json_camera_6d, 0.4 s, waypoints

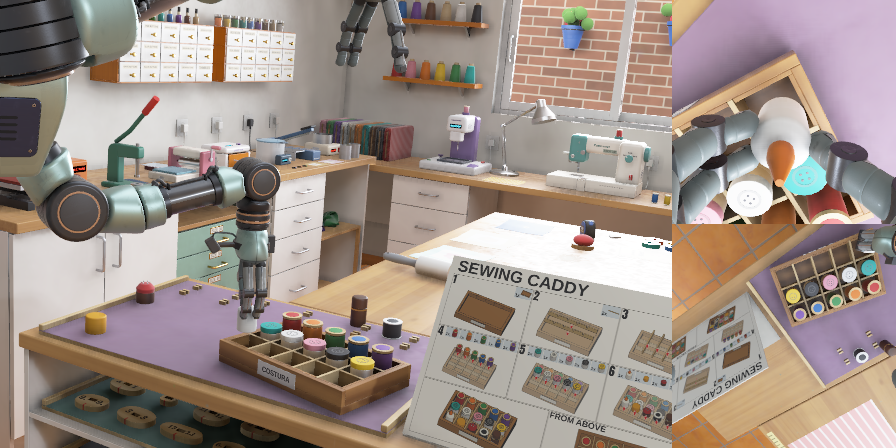R 55 -250 1281, -8 98 21, -51 -22 83, 126, tips 0 -75 146, 12 74 147, -12 74 147. L -160 149 1524, -8 97 21, -31 -22 92, 28, tips 0 22 145, 12 -22 146, -12 -22 146. Base. Camera 1436, 7 -97 -21
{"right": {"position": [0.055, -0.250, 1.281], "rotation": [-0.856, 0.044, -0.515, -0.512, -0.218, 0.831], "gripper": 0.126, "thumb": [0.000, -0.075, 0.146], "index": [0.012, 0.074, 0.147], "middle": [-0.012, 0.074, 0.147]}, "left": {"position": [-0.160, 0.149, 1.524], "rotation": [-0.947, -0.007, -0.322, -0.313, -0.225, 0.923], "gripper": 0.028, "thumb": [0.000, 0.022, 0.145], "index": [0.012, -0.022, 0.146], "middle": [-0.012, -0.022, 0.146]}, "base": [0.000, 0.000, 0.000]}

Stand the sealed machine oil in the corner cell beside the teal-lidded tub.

{"right": {"position": [0.054, -0.251, 1.282], "rotation": [-0.856, 0.044, -0.516, -0.512, -0.217, 0.831], "gripper": 0.126, "thumb": [0.000, -0.075, 0.146], "index": [0.012, 0.074, 0.147], "middle": [-0.012, 0.074, 0.147]}, "left": {"position": [-0.154, 0.162, 1.524], "rotation": [-0.944, 0.003, -0.329, -0.321, -0.223, 0.920], "gripper": 0.013, "thumb": [0.000, 0.010, 0.141], "index": [0.012, -0.013, 0.144], "middle": [-0.012, -0.013, 0.144]}, "base": [0.000, 0.000, 0.000]}
